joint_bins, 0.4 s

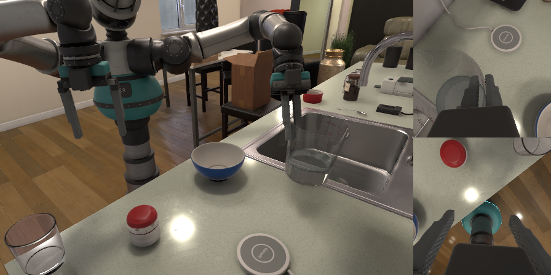R joints 112 12 -92 83 -69 95 -109, 399 33 213, 0 0 -100, 0 -100 0, 80. L joints 33 109 -35 108 104 -49 0, 402 443 178, 60 -6 -80, -12 -99 -2, 9. Torso joints 264. Camera 909 235 437, -89 3 -45, 6 100 -4

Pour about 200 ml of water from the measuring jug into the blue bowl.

128 128 128 128 128 128 128 255 157 140 104 125 185 90 50 2 128
